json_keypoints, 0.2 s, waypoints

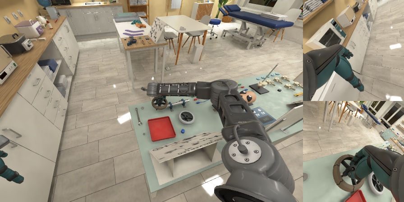R 456 -626 112, 0 0 -100, -13 -99 0, 21, tips 15 28 125, 24 63 125, 6 65 126, -10 41 57. L 600 60 391, 0 0 -100, -100 0 0, 96, tips 15 12 123, 21 -106 124, 4 -106 125, -13 -107 122. Head -60 47. Camera 200 -69 767, 35 -59 -73, -86 -51 0
{"right": {"points": [456.6, -626.0, 231.8, 458.6, -605.9, 111.7, 453.5, -646.5, 111.8], "thumb": [15.2, 27.7, 124.5], "index": [23.8, 62.7, 125.5], "middle": [6.1, 64.6, 125.9], "ring": [-10.0, 41.5, 57.0]}, "left": {"points": [599.7, 60.2, 510.5, 541.6, 60.2, 390.6, 657.6, 60.2, 390.5], "thumb": [15.1, 12.0, 123.1], "index": [21.1, -105.7, 124.2], "middle": [4.0, -106.2, 125.3], "ring": [-12.5, -106.9, 121.5]}, "head": [-1.039, 0.819]}

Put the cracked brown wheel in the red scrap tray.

{"right": {"points": [456.5, -626.1, 254.8, 457.6, -613.3, 134.8, 454.3, -639.2, 134.9], "thumb": [16.2, 43.7, 120.0], "index": [22.8, 55.2, 122.9], "middle": [5.9, 55.9, 122.8], "ring": [-10.0, 41.8, 56.2]}, "left": {"points": [599.8, 60.2, 510.5, 541.7, 60.1, 390.6, 657.7, 60.4, 390.5]}, "head": [-1.036, 0.820]}
